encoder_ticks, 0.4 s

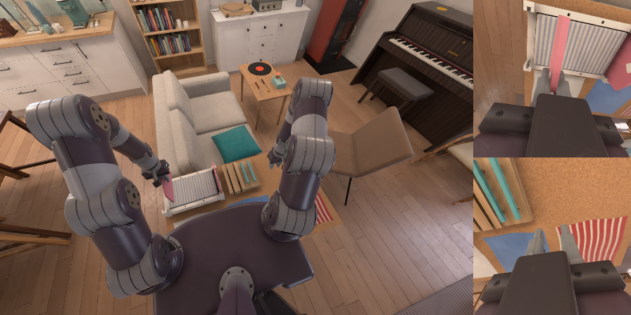R joints 28 39 27 108 3 8 -31, 347 -342 179, -1 1 -100, 0 -100 -1, 30. L joints 3 41 -1 123 2 17 -5, 401 204 251, -1 -1 -100, 0 -100 1, 12. Torso joints 846. Base. Camera 8 -22 947, 50 -16 -85, -30 -95 0
2372,2490,2350,3271,2077,2135,1694,30,2082,2518,2042,3452,2071,2236,1992,12,846,0,0,2048

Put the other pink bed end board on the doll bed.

2372,2490,2350,3271,2076,2135,1696,30,2200,2575,2061,3405,2050,2206,1894,0,846,0,0,2048
